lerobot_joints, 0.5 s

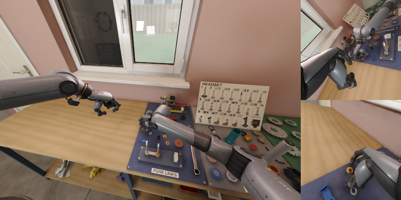R joints 54 24 -62 89 54 -55 41, 567 126 17, -25 23 -94, 81 58 -8, 14, tips 17 25 108, 26 67 109, 6 44 75, -13 40 66. L joints 49 116 -40 134 120 -45 -8, 470 267 232, 0 -1 -100, -73 68 -1, 13, tips 17 -25 108, 26 -67 109, 6 -44 75, -13 -40 67. Torso joints 603. Base. Camera 137 13 569, 81 12 -58, 15 -99 0
{"right_j1.pos": 54.2, "right_j2.pos": 24.0, "right_j3.pos": -61.8, "right_j4.pos": 88.8, "right_j5.pos": 54.2, "right_j6.pos": -55.1, "right_j7.pos": 41.0, "right_grip.pos": 14, "right_thumb_x.pos": 17.3, "right_thumb_y.pos": 25.3, "right_thumb_z.pos": 108.1, "right_index_x.pos": 25.8, "right_index_y.pos": 67.1, "right_index_z.pos": 109.3, "right_middle_x.pos": 5.6, "right_middle_y.pos": 43.7, "right_middle_z.pos": 74.8, "right_ring_x.pos": -13.1, "right_ring_y.pos": 40.3, "right_ring_z.pos": 66.5, "left_j1.pos": 49.3, "left_j2.pos": 116.0, "left_j3.pos": -40.1, "left_j4.pos": 133.9, "left_j5.pos": 119.7, "left_j6.pos": -45.0, "left_j7.pos": -8.2, "left_grip.pos": 14, "left_thumb_x.pos": 17.0, "left_thumb_y.pos": -25.4, "left_thumb_z.pos": 108.0, "left_index_x.pos": 25.8, "left_index_y.pos": -66.7, "left_index_z.pos": 109.3, "left_middle_x.pos": 5.6, "left_middle_y.pos": -43.6, "left_middle_z.pos": 75.0, "left_ring_x.pos": -13.1, "left_ring_y.pos": -40.3, "left_ring_z.pos": 66.6, "t1.pos": 603.2, "forward.pos": 0.0, "left.pos": 0.0, "turn_left.pos": 0.0}

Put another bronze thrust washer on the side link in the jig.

{"right_j1.pos": 53.5, "right_j2.pos": 24.0, "right_j3.pos": -62.1, "right_j4.pos": 88.7, "right_j5.pos": 53.4, "right_j6.pos": -54.4, "right_j7.pos": 41.0, "right_grip.pos": 14, "right_thumb_x.pos": 17.2, "right_thumb_y.pos": 25.1, "right_thumb_z.pos": 108.1, "right_index_x.pos": 25.4, "right_index_y.pos": 67.4, "right_index_z.pos": 109.3, "right_middle_x.pos": 5.6, "right_middle_y.pos": 43.7, "right_middle_z.pos": 74.1, "right_ring_x.pos": -13.3, "right_ring_y.pos": 40.4, "right_ring_z.pos": 66.0, "left_j1.pos": 49.3, "left_j2.pos": 116.0, "left_j3.pos": -40.1, "left_j4.pos": 133.9, "left_j5.pos": 119.7, "left_j6.pos": -45.0, "left_j7.pos": -8.3, "left_grip.pos": 14, "left_thumb_x.pos": 16.9, "left_thumb_y.pos": -25.5, "left_thumb_z.pos": 108.0, "left_index_x.pos": 25.8, "left_index_y.pos": -66.7, "left_index_z.pos": 109.4, "left_middle_x.pos": 5.6, "left_middle_y.pos": -44.3, "left_middle_z.pos": 74.8, "left_ring_x.pos": -13.1, "left_ring_y.pos": -40.2, "left_ring_z.pos": 66.7, "t1.pos": 603.2, "forward.pos": 0.0, "left.pos": 0.0, "turn_left.pos": 0.0}
